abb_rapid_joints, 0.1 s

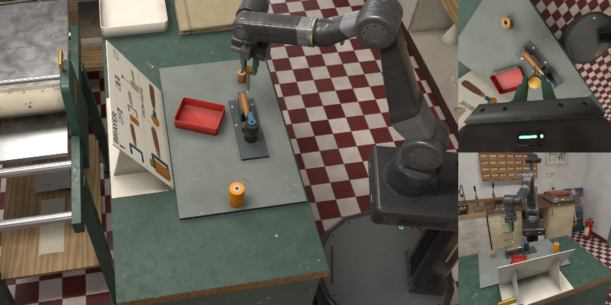R joints 15 37 64 0 79 -85, 589 -210 230, 1 0 -100, -94 35 0, 26. Torso joints 478. Base. Camera 535 1076 1492, 5 -60 -80, -99 -10 1
MoveAbsJ [15.2,36.9,64.0,0.2,78.8,-84.8], vmax, fine, tool0;
g_MoveTo 25.6;
Set_torso [478.3];
Set_base [0.0,0.0,0.0];

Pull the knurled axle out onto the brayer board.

MoveAbsJ [19.2,40.1,59.3,0.0,79.3,-64.9], vmax, fine, tool0;
g_MoveTo 0.0;
